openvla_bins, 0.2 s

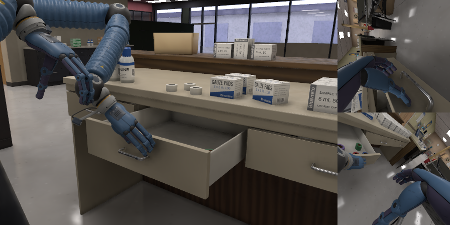R -253 -38 673, 0 97 26, 95 8 -29, 116, tips 15 -27 139, 23 111 142, 6 111 142, -11 112 137. L -102 106 903, 40 68 62, -64 -28 72, 85, tips 17 9 141, 23 -92 142, 6 -91 142, -10 -92 138. Camera 432, 0 -96 -26

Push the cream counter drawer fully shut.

128 128 129 128 128 128 255 128 128 128 128 128 128 128 128 128 128 128 128 147 122 153 128 128 128 186 127 128 128 128 128 128 128 128 128 128 128 128
